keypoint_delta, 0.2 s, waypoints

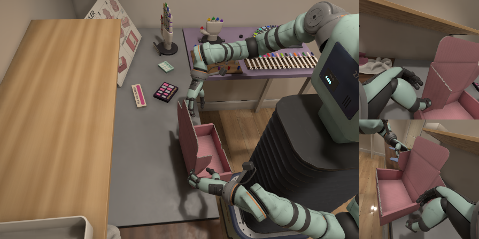R 104 718 635, 25 94 -23, -67 0 -74, 44, tips 13 12 105, 17 68 105, 4 71 105. L 101 706 371, -17 57 80, 98 0 21, 33, tips 13 -16 104, 18 -61 105, 3 -61 105. Base. Camera 837, 4 77 63, 100 -5 0

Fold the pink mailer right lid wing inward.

R466507535518487470520487481t500499500i500499500m500498500 L514493467504500502495500500t500501500i500497500m500496500 B500500500
